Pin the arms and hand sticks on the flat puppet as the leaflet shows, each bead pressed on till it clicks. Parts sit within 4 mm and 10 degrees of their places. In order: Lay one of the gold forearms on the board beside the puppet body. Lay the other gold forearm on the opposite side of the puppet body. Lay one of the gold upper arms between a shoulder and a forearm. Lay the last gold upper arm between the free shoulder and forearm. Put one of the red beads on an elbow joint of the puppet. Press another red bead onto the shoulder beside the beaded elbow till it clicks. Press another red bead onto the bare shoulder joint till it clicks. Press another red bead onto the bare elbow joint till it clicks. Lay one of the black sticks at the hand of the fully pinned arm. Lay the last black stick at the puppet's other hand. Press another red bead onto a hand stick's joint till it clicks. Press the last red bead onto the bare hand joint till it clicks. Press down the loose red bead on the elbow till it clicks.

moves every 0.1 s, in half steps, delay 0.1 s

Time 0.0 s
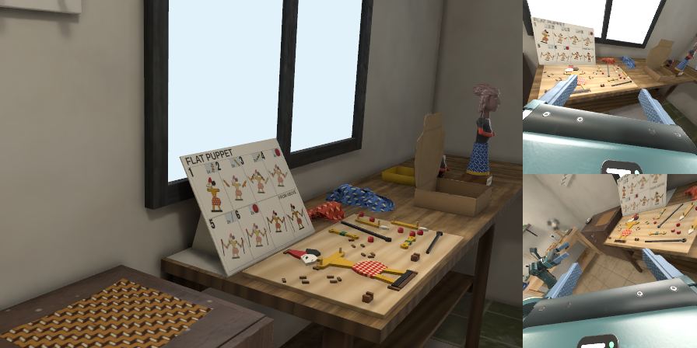C512 R699547596410528466479541589110e781593643 L645554512450517585586501550110e677601415

hold
B503499500
B509495500
B519490500
B529485500
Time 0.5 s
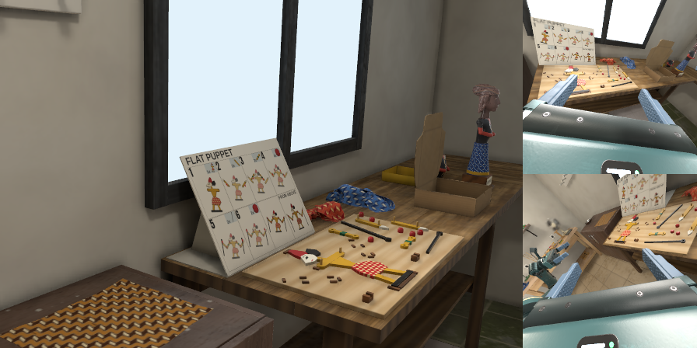C512 R697547599410528466479540589110e779593646 L642554515450517585586501550110e675601418

B538480500
B545476499
B551473499
B556471499
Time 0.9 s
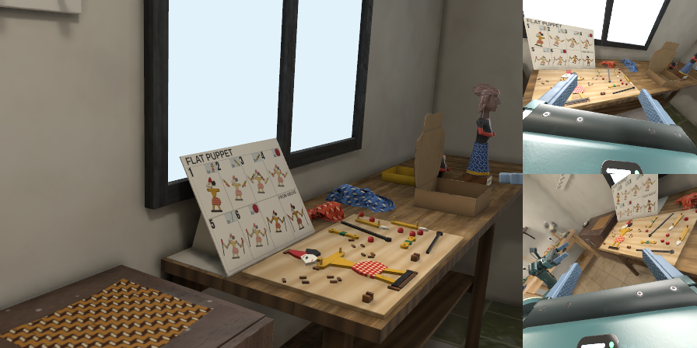C512 R684547616410528466479540589110e766593662 L629554531450517585586501550110e662601435

B559469500
B561468500
B561468500
B559469499
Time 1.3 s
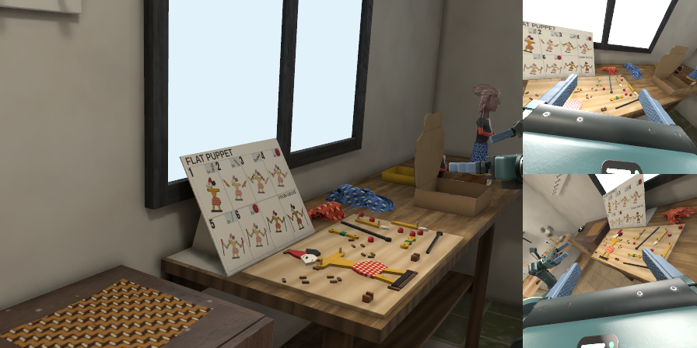C512 R666547639410528466479541589110e748593685 L611554554450518585586501550110e644601457

B557470499
B553472500
B546476500
B538480500
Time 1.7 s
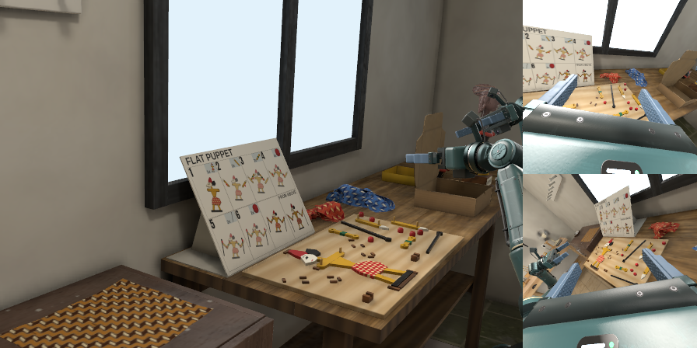C512 R650547659410528466479541589110e733593705 L595554575451518585587501550110e628601478

B530484499
B522489500
B512494500
hold
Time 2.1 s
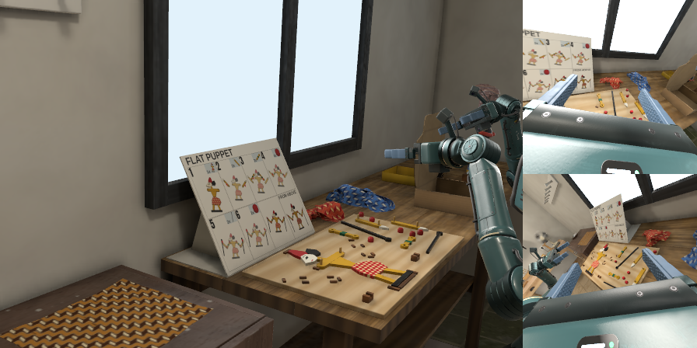C512 R643547668410528466479541589110e726593714 L588554584451518585587501550110e621601487

hold
hold
hold
hold
L503506512493510497460
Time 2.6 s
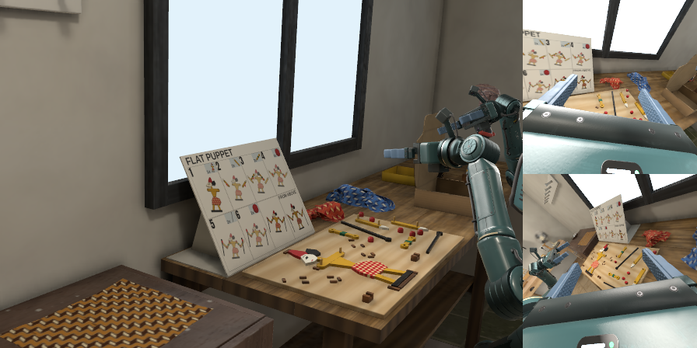C512 R644547667410528466479541589110e726593713 L589554583451517585587501550110e621601486

L508514526485522493460
L512522541478536490460
L515528549472544490460
L517530554469550491460e439478567
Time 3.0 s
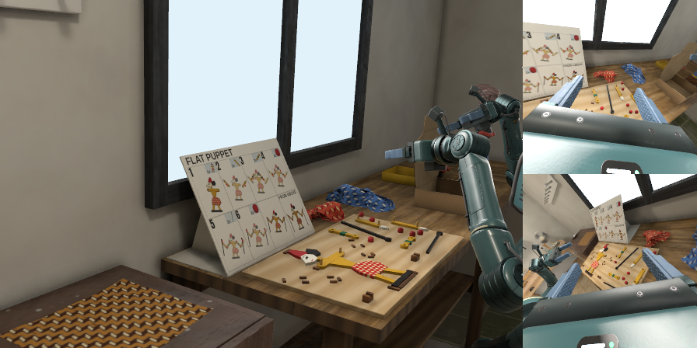C512 R644547667410528466479540589110e726593714 L590557590469530590595501532083e614594490

L518530557466552493460
L519530559466552498464
L520532557464552501500
L520532557465552504500
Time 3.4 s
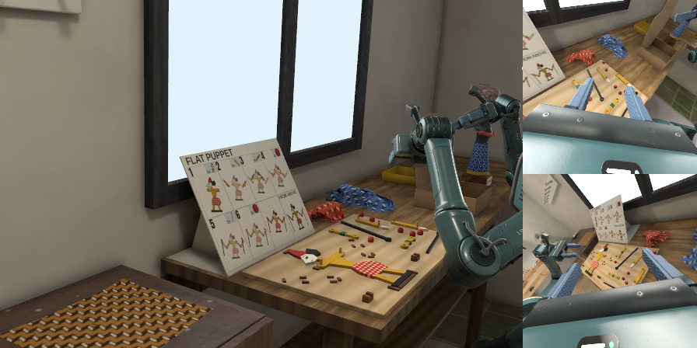C512 R644547668410528466479540589110e726593714 L594563601500550586600501499052e603592504

L520532557466552507500
L521532556466552511500
L521532556467552514500
L523532556470552517500e482444588
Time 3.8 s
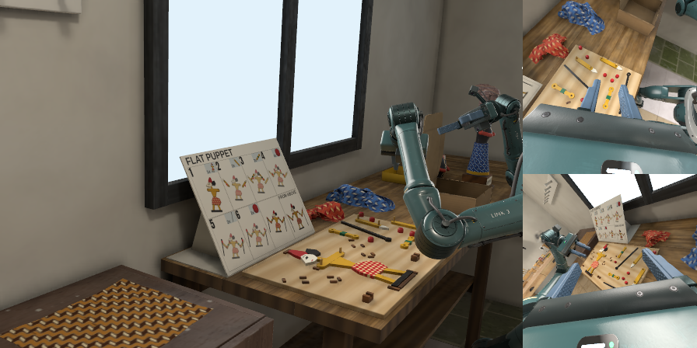C512 R644547668410528466479540589110e726593714 L599571614529573561590500456034e593583531

L523534556473552521500e488428576
L522534554474552523500e494414567
L520534553475552526500e504418574
L520534553479552528500e512428580
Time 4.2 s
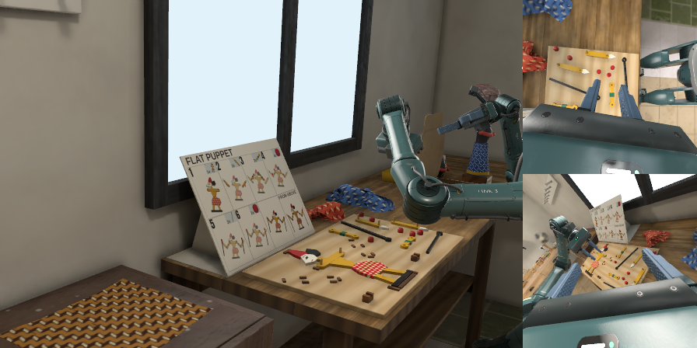C512 R644547668410528466479540589110e726593714 L604578626535588531567500425034e592566547

L520536553482552529500e519440579
L519538550486552531500e524444572
L519540550491554531500e528462574
L519542555495558520500e530490570
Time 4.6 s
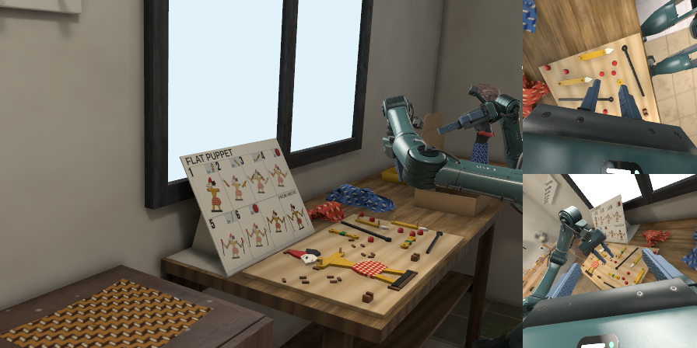C512 R644547668410528466479540589110e726593714 L608586637522597508533500406034e597555563

L519546555499560506500
L518548552502560501500
L516552547502560501500
L515556540500558500500
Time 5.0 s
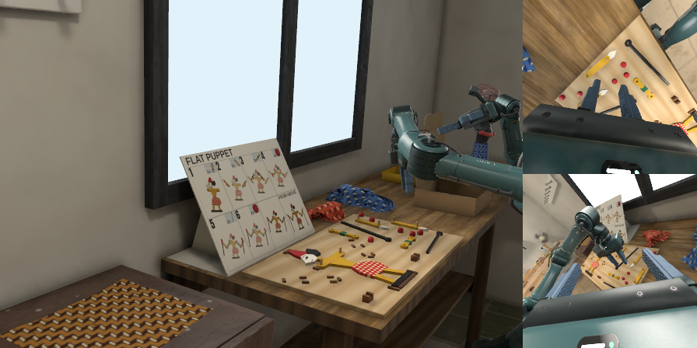C512 R644547668410528466479541589110e726593714 L611594647517598499496500400034e602557574

L510562531500558500500
L506562520503556499500
L502560510503550499500
L500548504500536500500
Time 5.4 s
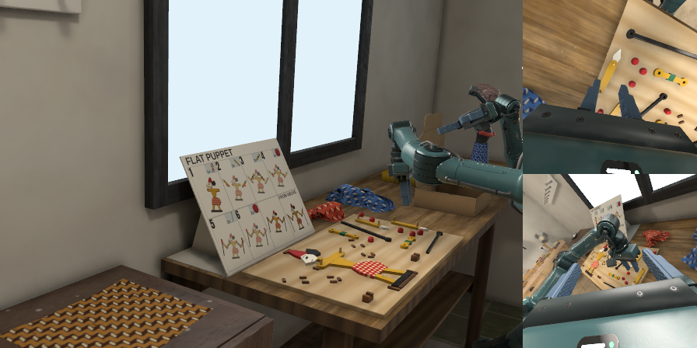C512 R644547668410528466479540589110e726593714 L614607654516598492455500411034e607563584

L501532503500520500500
L501516503500510500500
hold
hold
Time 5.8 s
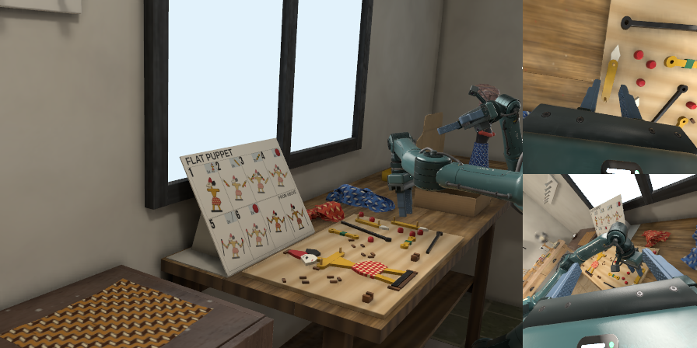C512 R644547668410528466479540589110e726593714 L614615655514598489439500421034e609566586

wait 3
L500500500
hold
hold
L503514497502500501500
L506528496
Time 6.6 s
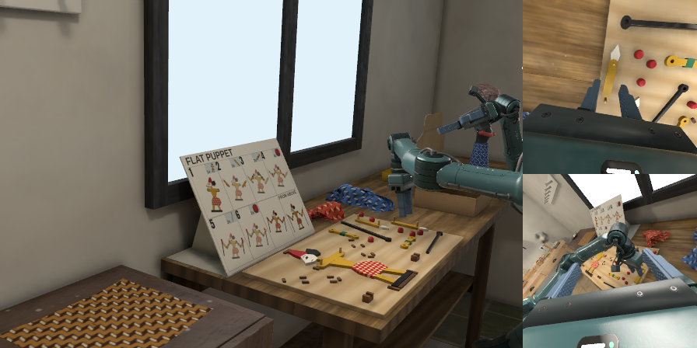C512 R644547668410528466479541589110e726593714 L614615655514598489439500420034e608566586

L506532496
L505528498
L503522499
L501514498
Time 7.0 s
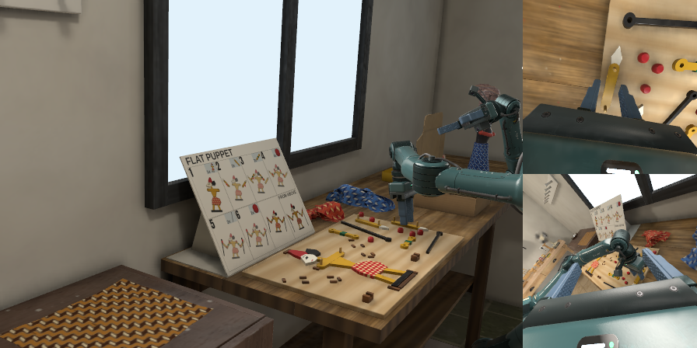C512 R644547668410528466479541589110e726593714 L615621654514599490439500421034e608569584

hold
L500502500
hold
L500500500500498500466
hold
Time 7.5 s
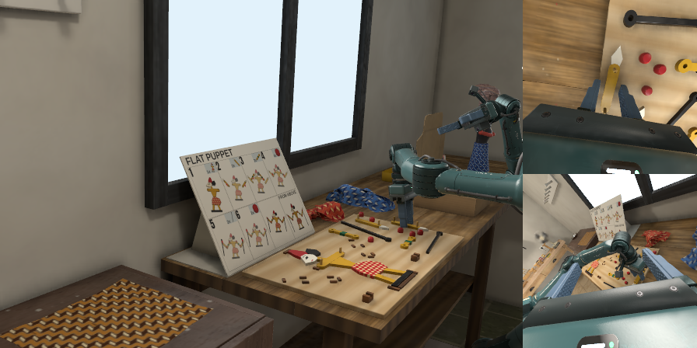C512 R644547668410528466479541589110e726593714 L615622654514599490439500420034e607570584

hold
hold
hold
hold
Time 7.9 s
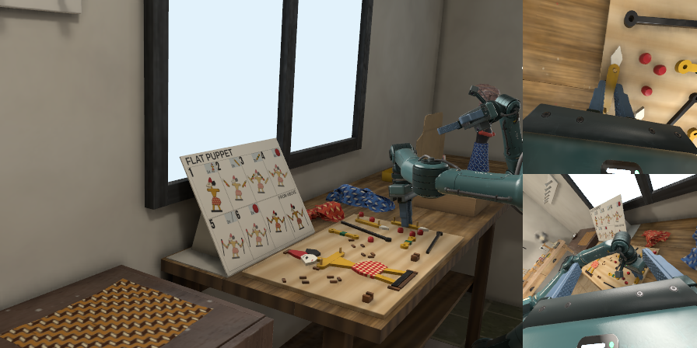C512 R644547668410528466479541589110e726593714 L615622654514599490440500420017e607570584

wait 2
L497476497
L494452493499496502500
L487444481499476502500
L479452469500454500500
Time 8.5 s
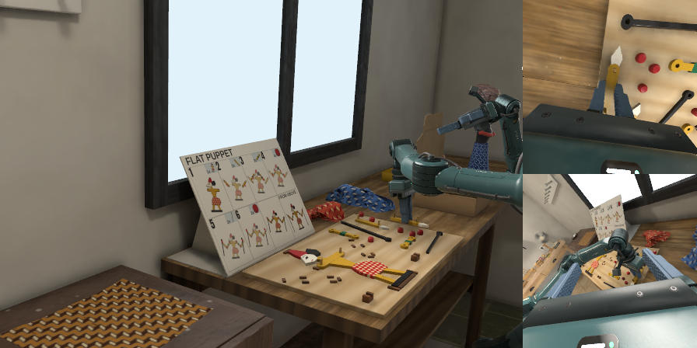C512 R644547668410528466479540589110e726593714 L614616653513599490442500418017e606566582

L470464456501440498500
L464474449500436500500
L463484446500434500500
L462492448498434499500
